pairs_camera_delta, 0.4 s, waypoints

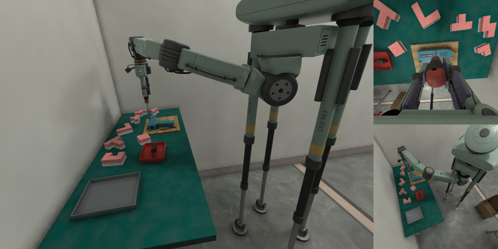R -230 -178 947, 7 91 41, -5 -41 91, 31. Base. Camera 414, -7 -91 -41

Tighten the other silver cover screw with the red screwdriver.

position x=-1 y=+3 z=-2 rotation rx=+3.8 ry=+52.4 rz=+23.3 grip=-9 | base forward=+0 left=+0 turn_left=+0.0
